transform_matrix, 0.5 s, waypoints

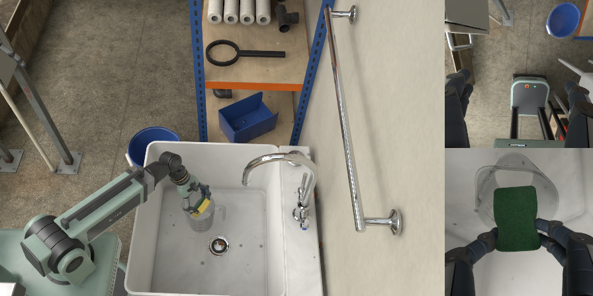R 343 -537 178, -17 -39 -91, 86 -50 5, 44, tips 0 -32 146, 12 29 147, -12 29 147. L 683 170 536, 0 0 -100, 0 -100 0, 126, tips 0 75 145, 12 -74 147, -12 -74 147. Camera -366 -646 1608, 56 2 -83, 4 -100 0
right matrix: 0.474 0.865 -0.168 0.343 0.774 -0.500 -0.389 -0.537 -0.420 0.054 -0.906 0.178; gripper: 0.044; thumb: 0.000 -0.032 0.146; index: 0.012 0.029 0.147; middle: -0.012 0.029 0.147
left matrix: 1.000 0.000 0.000 0.683 0.000 -1.000 0.000 0.170 0.000 0.000 -1.000 0.536; gripper: 0.126; thumb: 0.000 0.075 0.145; index: 0.012 -0.074 0.147; middle: -0.012 -0.074 0.147

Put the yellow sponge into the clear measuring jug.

right matrix: 0.489 0.848 -0.202 0.350 0.715 -0.523 -0.464 -0.529 -0.499 0.082 -0.863 0.154; gripper: 0.069; thumb: 0.000 -0.044 0.146; index: 0.012 0.044 0.147; middle: -0.012 0.044 0.147
